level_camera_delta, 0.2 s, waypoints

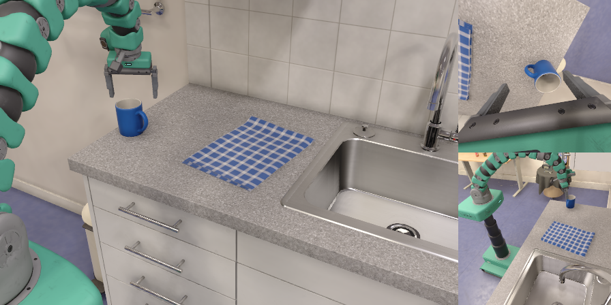R -272 555 1256, -4 98 18, -100 -4 -2, 110. Camera 713, 0 51 86, 100 1 0

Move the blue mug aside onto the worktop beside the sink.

R483515524507485498500
